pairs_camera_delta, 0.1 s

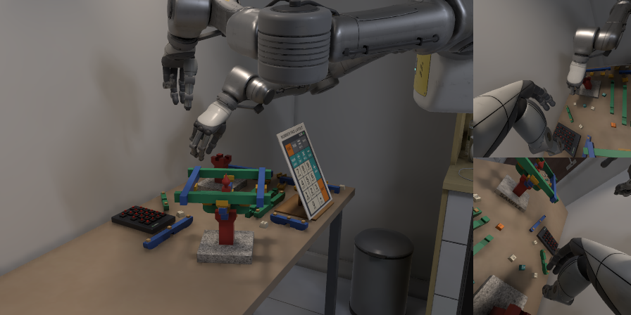R -94 -15 1322, -29 82 50, -57 28 -78, 30, tips 15 28 134, 26 74 136, 7 74 135, -11 43 72. L -123 -133 1063, 0 96 29, 39 27 -88, 67, tips 12 -9 134, 26 -92 135, 7 -92 135, -11 -43 71. Base. Camera 1288, 0 -96 -29

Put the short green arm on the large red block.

R: position x=-23 y=+7 z=-4 rotation rx=-4.0 ry=+7.7 rz=+0.4 thumb thumb_x=+0 thumb_y=+0 thumb_z=+0 index index_x=+0 index_y=+0 index_z=-1 middle middle_x=+0 middle_y=+0 middle_z=+0 ring ring_x=+0 ring_y=+1 ring_z=-1 | L: position x=-1 y=+4 z=-1 rotation rx=-0.4 ry=-0.3 rz=-0.2 grip=+1 thumb thumb_x=+0 thumb_y=+0 thumb_z=+0 index index_x=+0 index_y=+0 index_z=+0 middle middle_x=+0 middle_y=+0 middle_z=+0 ring ring_x=+0 ring_y=+0 ring_z=+0 | base forward=+0 left=+0 turn_left=+0.0
